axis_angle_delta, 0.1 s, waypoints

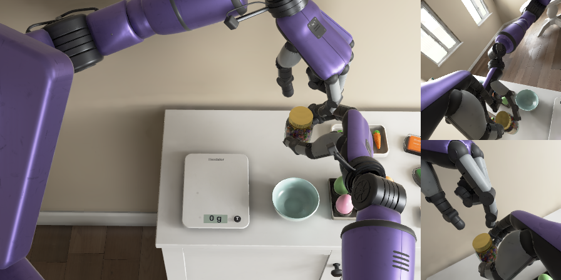R 866 -3 140, -13 80 -59, 99 17 0, 60, tips 26 38 217, 42 123 220, 11 125 219, -18 75 98, -39 73 89. L 864 0 267, -2 1 -100, -16 99 1, 43, tips 26 -34 218, 26 -130 219, 11 -76 130, -17 -70 116, -37 -68 104. Camera 105 -477 1405, 38 40 -83, 72 -70 -1

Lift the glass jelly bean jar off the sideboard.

right position: 0.0 -0.4 0.1; rotation: 0.12 0.71 0.69 0.4; gripper: 4.5; thumb: 0.2 2.5 -0.5; index: -0.1 -1.2 -0.2; middle: 0.0 -1.3 -0.4; ring: 0.0 0.0 0.0; little: 0.2 -0.1 0.1
left position: 0.0 0.1 -2.0; rotation: -0.50 -0.77 0.40 1.2; gripper: 4.4; thumb: 0.0 0.0 0.0; index: -0.1 0.1 0.0; middle: 0.0 0.0 0.0; ring: 0.0 -0.1 -0.1; little: 0.0 -0.1 0.1
